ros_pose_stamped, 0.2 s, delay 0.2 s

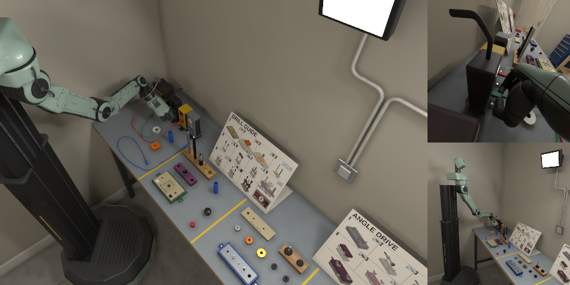R 418 496 48, 28 21 -94, 62 -79 1, 0, tips 21 43 126, 24 69 131, 8 54 76, -14 52 67. Base. Camera 741 -776 1379, -4 63 -77, 100 6 0
pose: {position: {x: 0.4177, y: 0.4957, z: 0.0482}, orientation: {x: -0.929, y: -0.323, z: -0.171, w: 0.055}}
gripper: {position: 0.0000}
thumb: {thumb_x: 0.0212, thumb_y: 0.0428, thumb_z: 0.1265}
index: {index_x: 0.0244, index_y: 0.0685, index_z: 0.1306}
middle: {middle_x: 0.0081, middle_y: 0.0544, middle_z: 0.0759}
ring: {ring_x: -0.0135, ring_y: 0.0520, ring_z: 0.0675}
base: {forward: 0.0000, left: 0.0000, turn_left: 0.000}

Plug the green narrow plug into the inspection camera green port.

pose: {position: {x: 0.4168, y: 0.4959, z: 0.0486}, orientation: {x: -0.929, y: -0.323, z: -0.171, w: 0.055}}
gripper: {position: 0.0030}
thumb: {thumb_x: 0.0214, thumb_y: 0.0403, thumb_z: 0.1260}
index: {index_x: 0.0242, index_y: 0.0707, index_z: 0.1305}
middle: {middle_x: 0.0081, middle_y: 0.0536, middle_z: 0.0764}
ring: {ring_x: -0.0135, ring_y: 0.0521, ring_z: 0.0675}
base: {forward: -0.0002, left: 0.0000, turn_left: 0.000}
